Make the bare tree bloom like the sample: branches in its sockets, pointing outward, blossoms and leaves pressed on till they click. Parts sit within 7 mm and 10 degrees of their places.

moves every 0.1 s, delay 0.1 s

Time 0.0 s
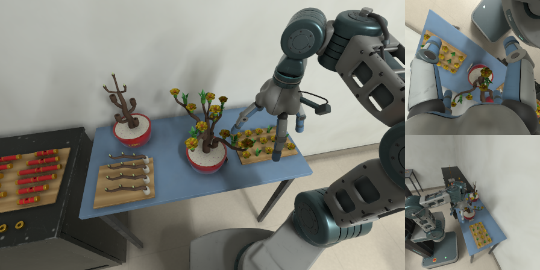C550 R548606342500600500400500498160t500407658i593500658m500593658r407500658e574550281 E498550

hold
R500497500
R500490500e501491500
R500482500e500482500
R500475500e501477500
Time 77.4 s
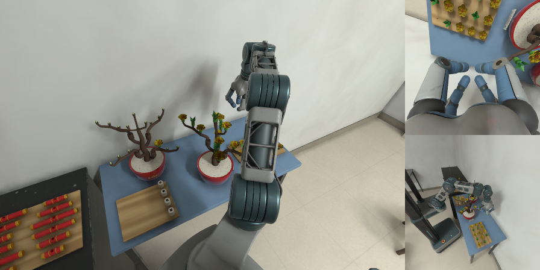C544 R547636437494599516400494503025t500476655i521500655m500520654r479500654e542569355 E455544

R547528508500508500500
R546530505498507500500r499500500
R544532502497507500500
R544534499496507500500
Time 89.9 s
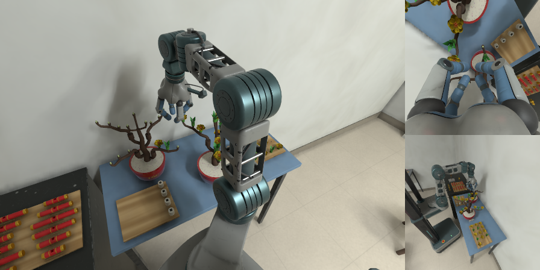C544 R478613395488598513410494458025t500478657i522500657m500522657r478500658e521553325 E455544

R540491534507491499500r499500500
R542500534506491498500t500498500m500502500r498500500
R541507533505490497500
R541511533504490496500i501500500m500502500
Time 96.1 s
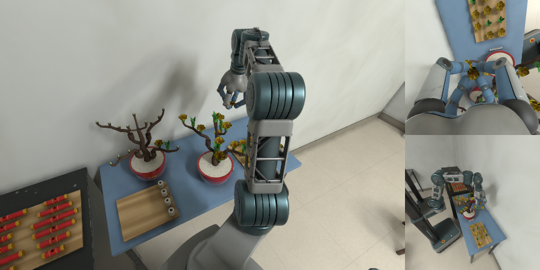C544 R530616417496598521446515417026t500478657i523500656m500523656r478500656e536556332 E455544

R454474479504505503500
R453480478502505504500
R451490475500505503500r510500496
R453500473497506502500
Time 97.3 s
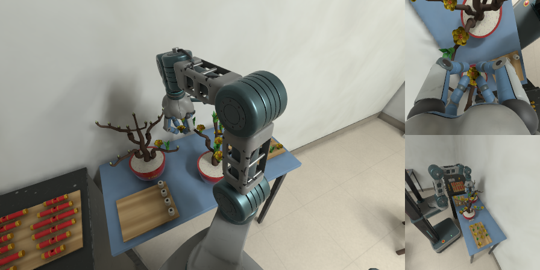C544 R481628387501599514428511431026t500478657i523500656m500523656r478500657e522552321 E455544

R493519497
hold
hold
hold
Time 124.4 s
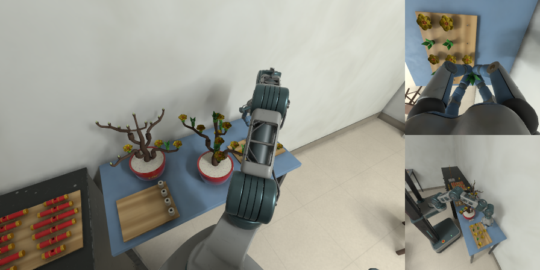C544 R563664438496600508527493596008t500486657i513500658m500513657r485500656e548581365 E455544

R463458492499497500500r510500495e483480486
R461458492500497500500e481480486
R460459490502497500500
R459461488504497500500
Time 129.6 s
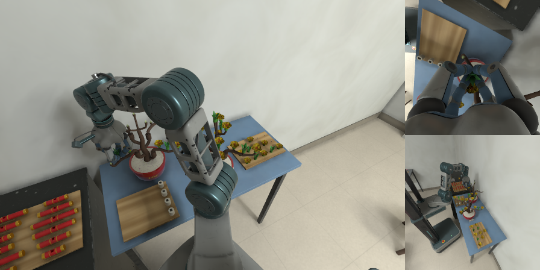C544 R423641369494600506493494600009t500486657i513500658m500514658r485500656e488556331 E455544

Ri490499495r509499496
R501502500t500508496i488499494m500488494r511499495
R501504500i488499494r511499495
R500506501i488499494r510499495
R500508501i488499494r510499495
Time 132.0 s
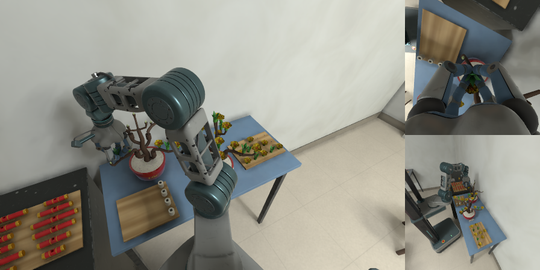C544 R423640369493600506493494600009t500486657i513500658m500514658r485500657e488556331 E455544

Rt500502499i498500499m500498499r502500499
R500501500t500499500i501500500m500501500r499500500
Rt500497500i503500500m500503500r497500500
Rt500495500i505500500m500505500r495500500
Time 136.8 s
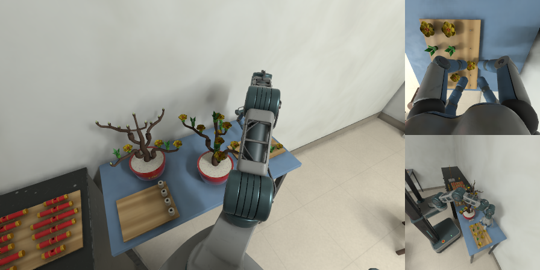C544 R564673436500600499530501595039t500471658i529500657m500529657r471500658e546586370 E455544

R508519500
R502507501
hold
hold
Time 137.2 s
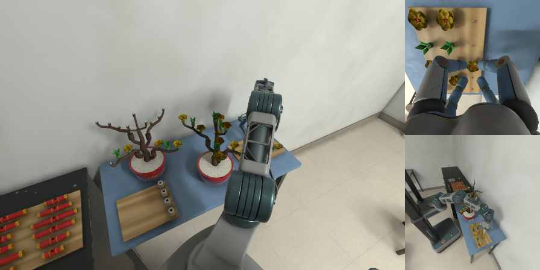C544 R568680437500600500530500595039t500471658i529500657m500529657r471500658e548591371 E455544

hold
hold
R500505500
R500511501500501500500
R500515501
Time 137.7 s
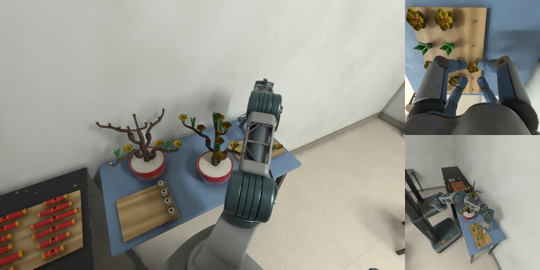C544 R568682437500600500530500595039t500471658i529500657m500529657r471500658e548592371 E455544

R500516501
R500515500
R500511500
R500506499
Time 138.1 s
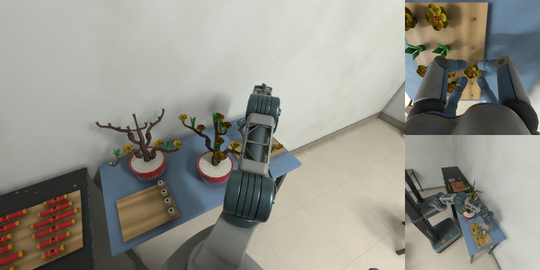C544 R567688437500600500531500595039t500471658i529500657m500529657r471500658e549595373 E455544

hold
hold
Rt500505500i495500500m500495500r505500500
hold
Rt500505500i495500500m500495500r505500500
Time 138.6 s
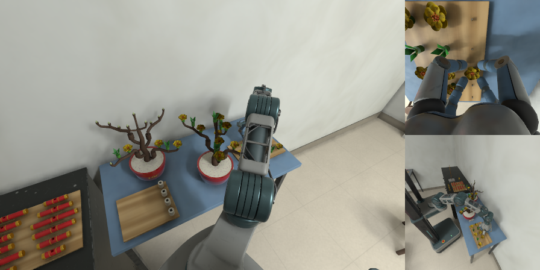C544 R567689437500600500531500595037t500472658i528500657m500528657r472500658e549596373 E455544

Rt500501500i499500500m500499500r501500500
Rt500503499i495500498m500495498r506500498
Rt500506497i490500496m500490496r510500496
R500499500t500508496i487500494m500487494r513500494
R500492500
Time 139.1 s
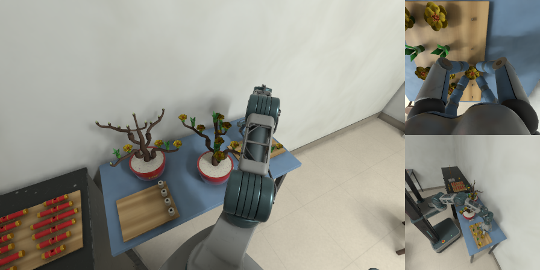C544 R567689437500600500531500595029t500476657i524500657m500524657r476500658e549596373 E455544

R499484500i489500495m500489495
R494474499500499500500
R488466499500498500500
R480458499500496500500
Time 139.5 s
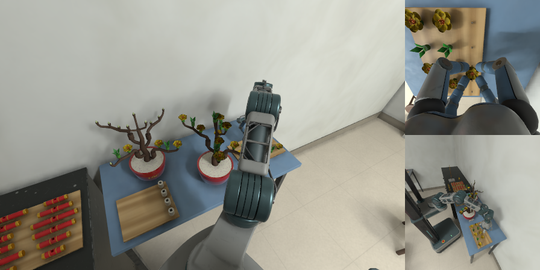C544 R566681437500600500530500595026t500478656i523500656m500523656r477500657e548592372 E455544

R474453498499495501500
R471450497500494501500
R470450497501494501500e488477486
R469451496503494501500
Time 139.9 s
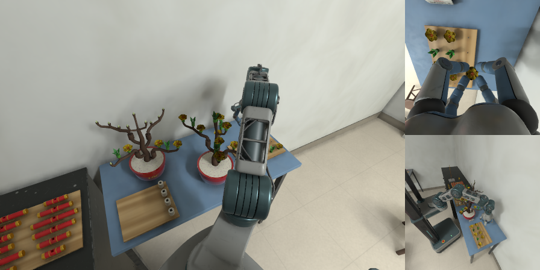C544 R555661436499600501523499597026t500478656i522500656m500523656r478500657e542581367 E455544

R469452495507494502500
R467453494509494502500
R466454493509494502500
R463457491508493501500
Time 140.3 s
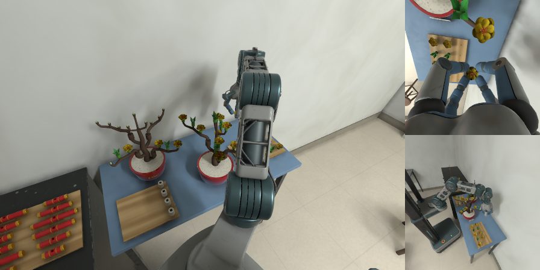C544 R542641434497599512515489598026t500478656i522500656m500523656r478500657e537569357 E455544

R461460489508493501500
R458463485507493501500
R457466482505493501500
R455471480504493500500
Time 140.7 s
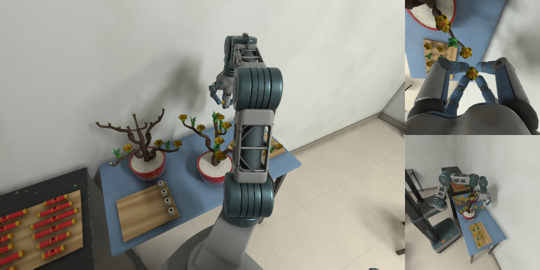C544 R525624429494597523505478597026t500478656i522500656m500523656r478500657e531559344 E455544

R454475478503493499500e488491476
R453479475501492499500
R453483473500493499500
R452487472499493499500
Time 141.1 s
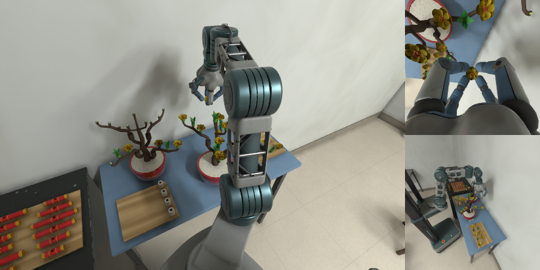C544 R505614420493596526494474596026t500478656i522500656m500523656r478500657e525555334 E455544

R451490470499492498500
R452493469498492498500
R452495468498493499500
R452497468498493500500
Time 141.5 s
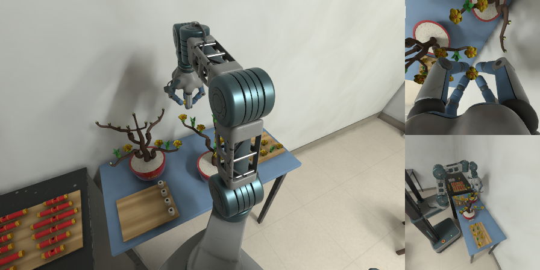C544 R485610407493597524483475595026t500478656i522500656m500523656r478500657e519553327 E455544

R453498467497493500500
R454500468497493500500
R453501468497493500500
R454503467496493501500
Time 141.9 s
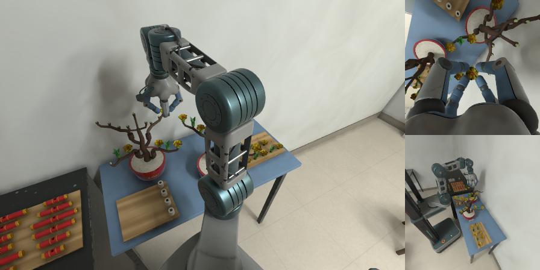C544 R465610394491598520473478594026t500478656i522500656m500523656r478500657e514552323 E455544

R454505466495493501500e489501505
R455508466495493500500
R456511466495493499500
R456515466494493498500
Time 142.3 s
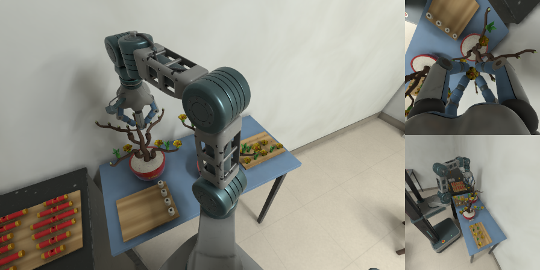C544 R445612379489599512464484592026t500478656i522500656m500523656r478500657e508552324 E455544

R458519467494494497500
R460522468495495496500
R462524468496495495500
R469526474496496495500
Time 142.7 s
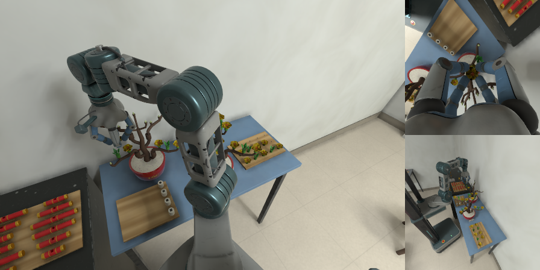C544 R428621365494600504456494589026t500478656i522500656m500523656r478500657e496553327 E455544

R479525483496498495500
R490516492498499497500
hold
hold
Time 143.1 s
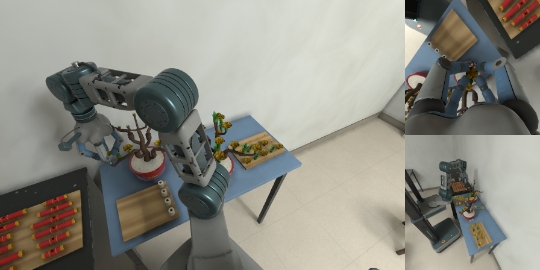C544 R420629358500600500453500588026t500478656i522500656m500523656r478500657e485555328 E455544

hold
R500500501
hold
hold
R500500501
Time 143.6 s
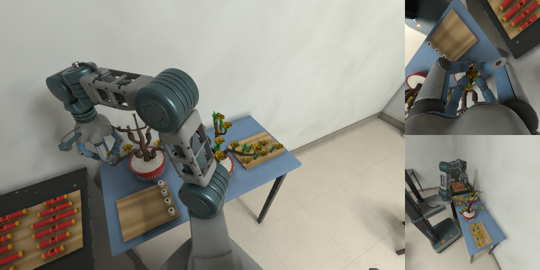C544 R420629359500600500453500588026t500478656i522500656m500523656r478500657e485555328 E455544

R500500501
hold
hold
R500504499
R500509499
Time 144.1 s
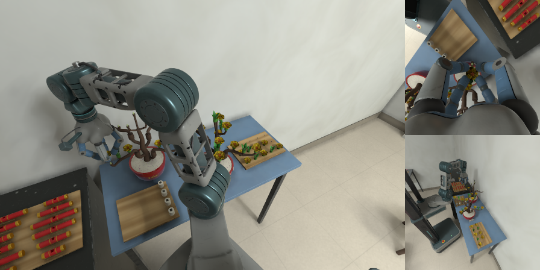C544 R420629359500600500453500588026t500478656i522500656m500523656r478500657e485555328 E455544

R501512499
R500512500
R500510500
R500508500
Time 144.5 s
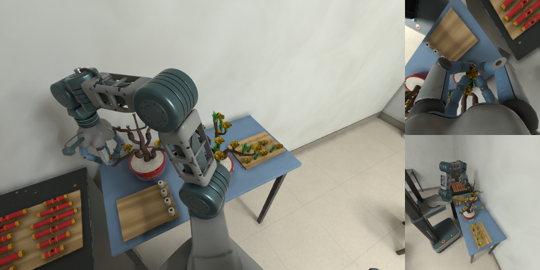C544 R420634359500600500453500588026t500478656i522500656m500523656r478500657e485556329 E455544

R500505500
hold
hold
R500503500
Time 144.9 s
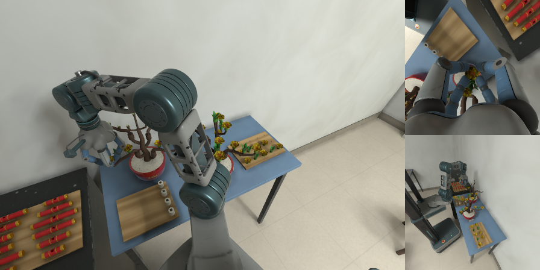C544 R420635359500600500453500588028t500477656i523500657m500523657r477500657e484556329 E455544

R500505500
R501507501
R501506501
R501505501
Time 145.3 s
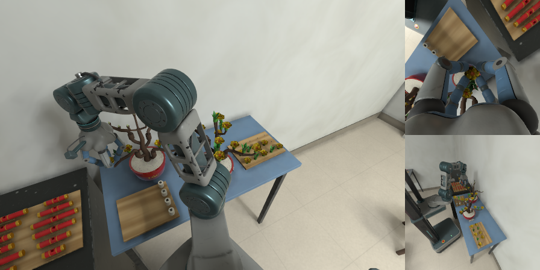C544 R420637359499600500453499588028t500476657i524500657m500524657r477500657e484556329 E455544

R501505501499500499500
R500501501
R500496501
R501495501
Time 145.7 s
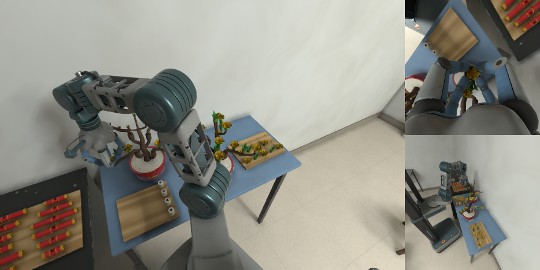C544 R420636359500600500453500588029t500476657i524500657m500524657r476500657e484556329 E455544

hold
hold
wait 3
R499500499
R499500498
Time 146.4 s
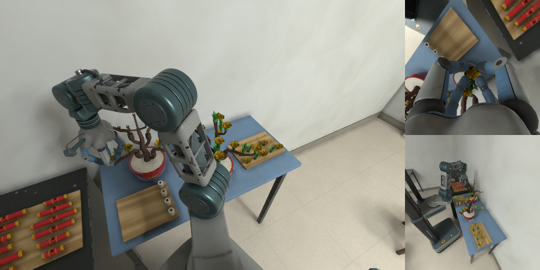C544 R420635359500600500453500588029t500476657i524500657m500524657r476500657e484556329 E455544

hold
R500499499
hold
hold
hold
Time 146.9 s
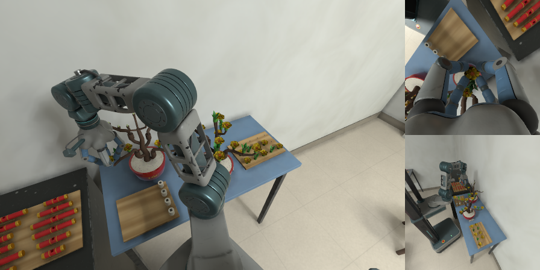C544 R420635358500600500453500588029t500476657i524500657m500524657r476500657e484556329 E455544

R500502500
R500503500t500505498i491500496m500491496r509500496
Rt500502500i497500499m500497499r503500499
R500501499t500499500i501500500m500501500r499500500
Rt500497500i503500500m500503500r497500500
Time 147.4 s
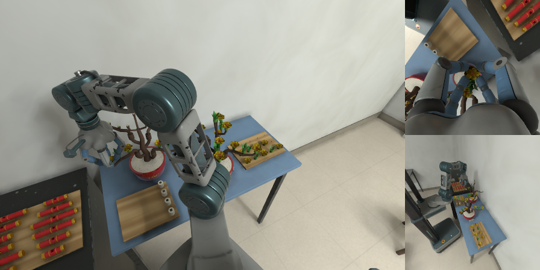C544 R420636358500600500453500588030t500476657i525500657m500524657r476500657e484556329 E455544

Rt500496500i504500500m500504500r496500500
Rt500497500
R501500501
Rt500499500m500502500r498500500
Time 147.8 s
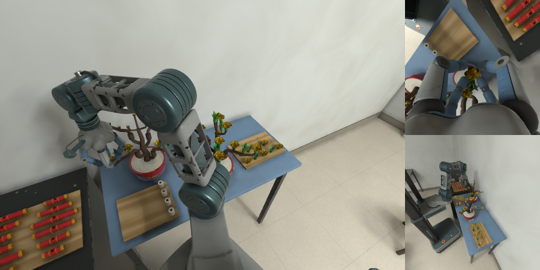C544 R420636358500600500453500588037t500472657i528500657m500528657r472500657e484556329 E455544

R500498500t500499500i501500500
R500488500t500499500
R501477502501500501500t500499500i501500500
R510468511502499503500
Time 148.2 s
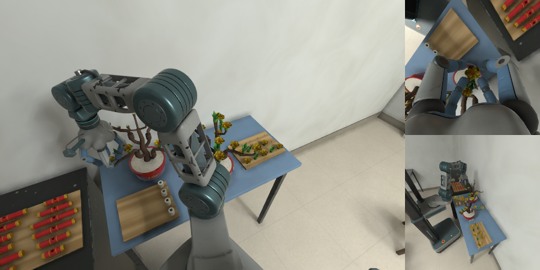C544 R420634358500600500453500588040t500470657i530500657m500530657r470500657e484556329 E455544

R520465521503497506500
R530468530504496507500
R534472535505496507500e534497500
R535476537506495505500e531498500
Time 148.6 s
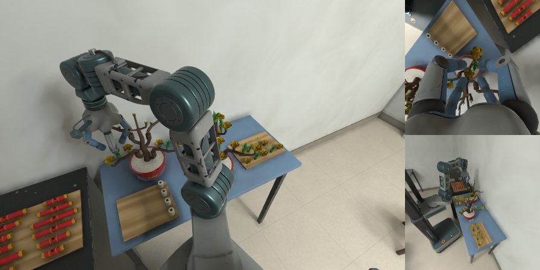C544 R427620366493600504450493586041t500470657i530500657m500530657r470500657e494554327 E455544

R537479538507495504500
R539483537507495503500
R541487536506495501500
R544491535506494500500
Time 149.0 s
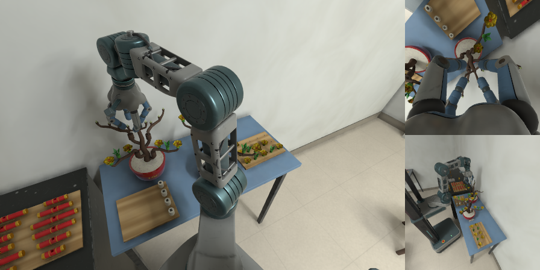C544 R443611382485598512445482581041t500470657i530500657m500530657r470500657e506553326 E455544

R546495533505494499500
R548498530505494497500
R549500529504495496500t500501500i499500500m500499500r501500500
R550502527504495496500t500501500i499500500m500500501r500500501
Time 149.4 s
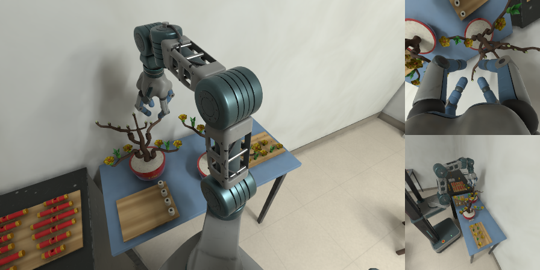C544 R462609396485597518437477574041t500470657i530500657m500530657r470500657e514553326 E455544

R550504526503494496500t500500501i499500500r500500501
R551506525503494496500t500499500i501500500r499500500
R550507525503494495500i501500500e515502507
R551508523502494495500m500500499r500500499e515503508
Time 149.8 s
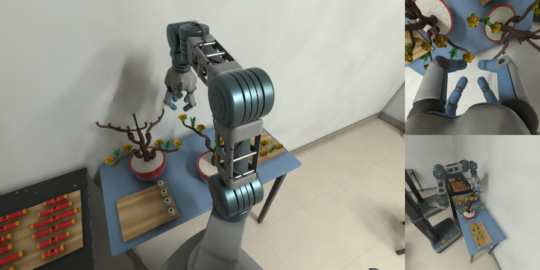C544 R484610407489597521430477567041t500470658i529500657m500530658r470500658e519553327 E455544

R552509522502494495500
R551511522502494495500
R550512521501494495500
R551513520501494495500
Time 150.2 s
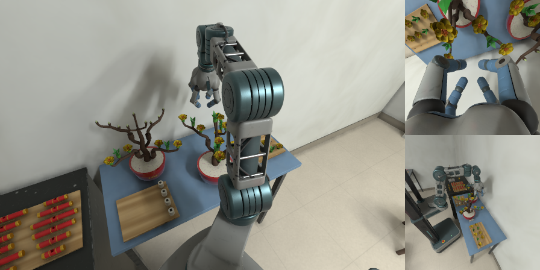C544 R506614417494597523422481560041t500470657i530500657m500530657r470500657e525554331 E455544

R551515520501493495500
R551517518500494495500
R550520516499494495500i499500500
R548525514498494496500t500503499i494500498m500495499r505500499
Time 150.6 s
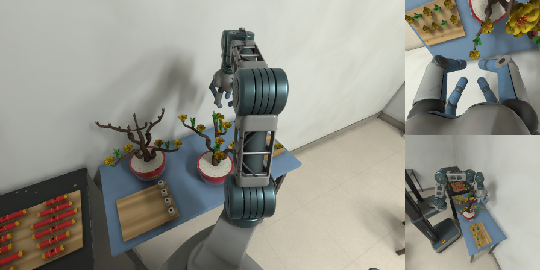C544 R528620425498597523416486552041t500470657i530500657m500530657r470500657e531557338 E455544

R546530511496494497500t500501500i499500500m500501500r499500500
R541537506493494497500t500503499i496500499m500496499r504500499
R533543500491494498500t500499501i502500501m500501501r498500501
R520548491491494498500m500501501r499500501
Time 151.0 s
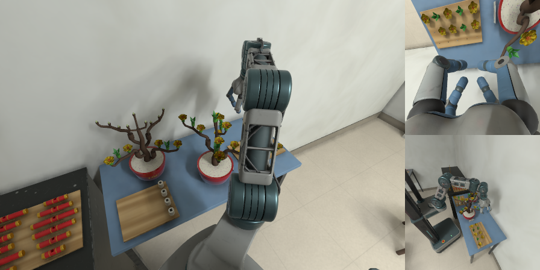C544 R547633429501599516411493545038t500471657i527500657m500529657r472500657e537562347 E455544

R509550483492495498500e507510509
R500551477494495497500
R495551476496495497500
R493550476498495497500
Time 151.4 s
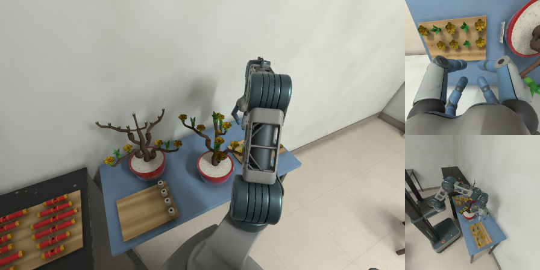C544 R553654423502600504407501538040t500470658i529500657m500529658r471500658e541567352 E455544

R494549478500496497500
R497543483501497498500
R498535489501498499500
R500521495
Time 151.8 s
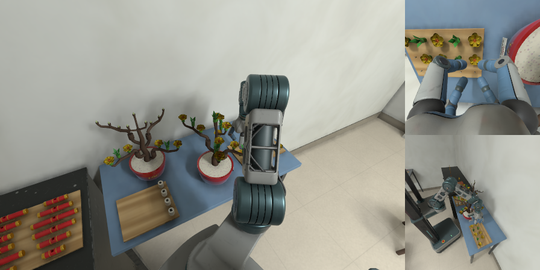C544 R551675414506600503405505532040t500470658i529500657m500529658r471500658e540568353 E455544

hold
hold
hold
hold
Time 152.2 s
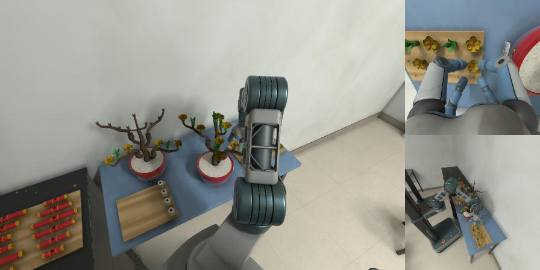C544 R551680412506600504405505531040t500470658i529500657m500529658r471500658e540570354 E455544

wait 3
R500506501
R500512501
R500516501
R500516500
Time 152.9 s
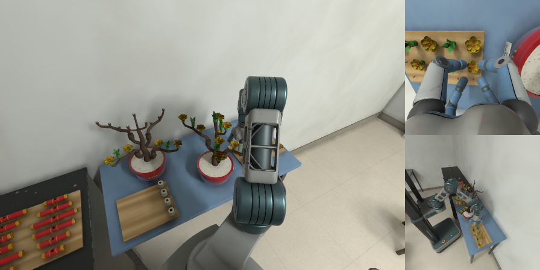C544 R551683413506600504405505531040t500470658i529500657m500529658r471500658e540571356 E455544

R500514500
R500511500t500506500i495500500m500495500r505500500
R500506500
Rt500506500i495500500m500495500r506500500
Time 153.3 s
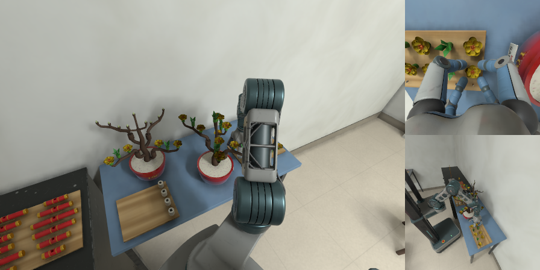C544 R551689413506600504405505531038t500472658i528500658m500528658r472500658e541574359 E455544

Rt500501500i498500500r506500500
Rt500504498i496500498m500495498r505500498
Rt500507497i491500496m500491496r509500496
R500499499m500491496
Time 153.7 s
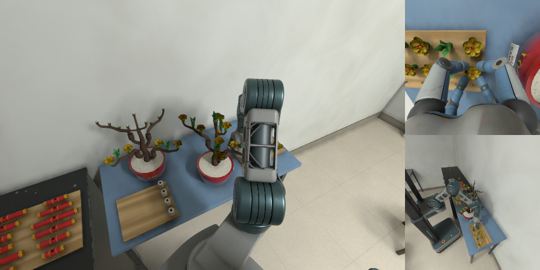C544 R551689413506600504405505531030t500476658i525500658m500525658r476500658e541574359 E455544

R500493500r508500496
R500484500500499500500
R499473500500497500500m500492496
R500464499500494500500i492500497
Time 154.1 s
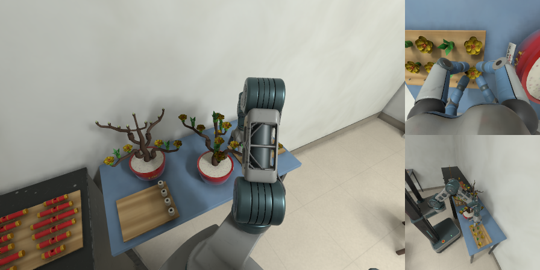C544 R551685413506600504405505530027t500477657i524500657m500524657r477500657e540572357 E455544

R502455500499490501500t500505497i491500496m500491496r508500496
R505448501499487501500t500506497i490500496m500491496r509500496e505486478
R505445503499484500500t500507497i489500495m500490496r510500495
R502444505499482500500
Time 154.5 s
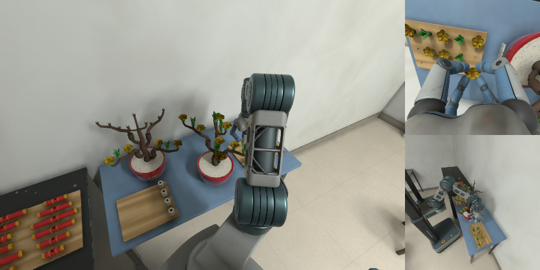C544 R552665413505600504401504515026t500478657i523500657m500523656r477500657e541565349 E455544

R491446507499482501500r510500496
R479450508499481501500
R469455508499480500500
R461460508500479500500
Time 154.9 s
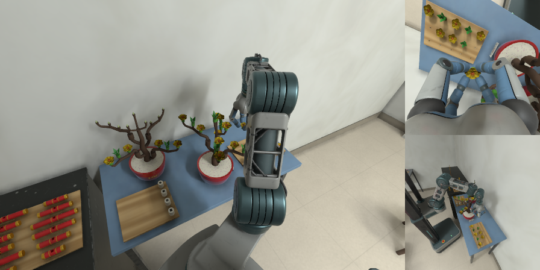C544 R547643416503600505401504488025t500478657i522500656m500523656r478500656e539561343 E455544

R456466508502479500500
R455470508504480500500
R453474507506480500500
R452476507507480500500
